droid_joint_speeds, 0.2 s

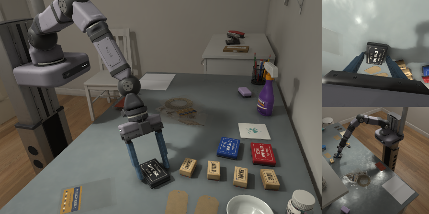R joints 21 61 86 -46 13 66, 587 -251 24, 32 -30 -90, 69 72 0, 83. Torso joints 824. Camera 801 -756 530, -29 84 -46, 95 30 -6

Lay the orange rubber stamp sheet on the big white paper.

[0.00, 0.07, -0.04, -0.08, -0.02, 0.09, 0.35, 0.095]
